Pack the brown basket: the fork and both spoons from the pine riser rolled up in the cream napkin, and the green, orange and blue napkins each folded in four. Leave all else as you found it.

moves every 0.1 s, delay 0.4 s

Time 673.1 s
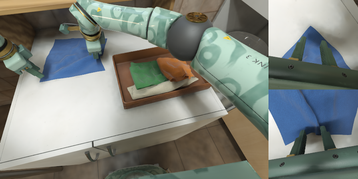C560 R453603349480595524474472592034e528546302 L401605324508599512436496577034e371537249 E492560

R504506487491500498500 L498503499496516504500
R505509488492500498500 L499505499497515503500
R504509490493500498500 L499505499498512502500
R503507493495500499500 L499504500498509501500
R502504496
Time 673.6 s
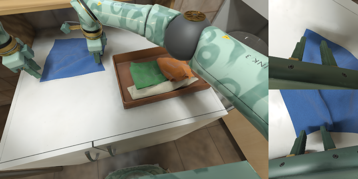C560 R456604343484599506473490596034e526545301 L400605324502600504461498592034e374536254 E492560

hold
R500499499
hold
L500500499
R500502499500498500500 L501503499500501500500
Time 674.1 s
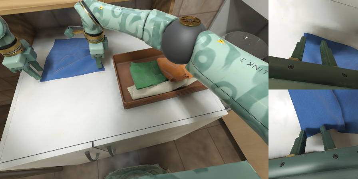C560 R457608339486599497473499596034e525547300 L399607324500600500477500597034e375537256 E492560

R500505499500496500500 L502507500
R500507498500495500500 L502508501
R501507498500495500500 L501508501500501500500
R501506498500495500500 L501508501
R500506498500496500500 L502508501
hold
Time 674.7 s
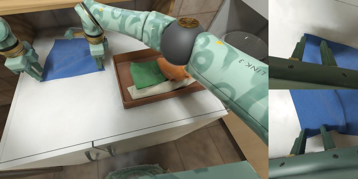C560 R457609339486599496471499596034e524547300 L400609324500600500477500597034e375538257 E492560

R500503499500499500500
hold
hold
R500502500500500500495 L500502499500500500495
hold
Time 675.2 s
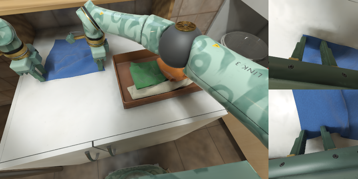C560 R457612338487599495463499593034e523549299 L400612325500600500478500598034e376540258 E492560

R500502501500500500495 L500502500500500500495
hold
R500502500500500500495 L500502500500500500495
hold
R500503500501501500495 L500502500500500500495
hold
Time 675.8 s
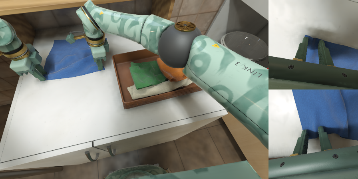C560 R457612338487599495463500593025e523549299 L400612325500600500478500598024e376540258 E492560

R500502500500500500495 L500502500500500500495
hold
R500502500500500500497 L499502499500500500497
hold
R500502500500500500497 L500502500500500500497
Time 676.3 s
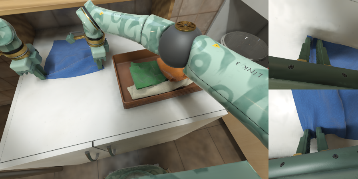C560 R457612339487599496463499593015e523549299 L400612325500600500478500598014e376540258 E492560

hold
hold
hold
L499502500
R500502501500500499504 L499502500500500501504
